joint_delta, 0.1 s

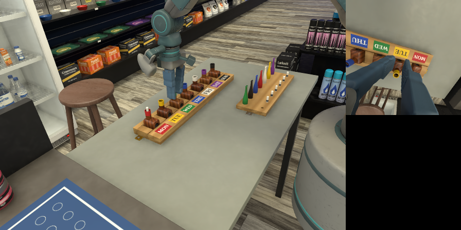R joints -19 38 97 3 44 1, 576 200 128, 0 4 -100, -28 96 3, 21. Torso joints 248. Base. Camera -75 642 559, 69 -47 -55, -60 -80 -8

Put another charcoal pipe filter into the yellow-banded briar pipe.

R544463573498469456500 B500500500
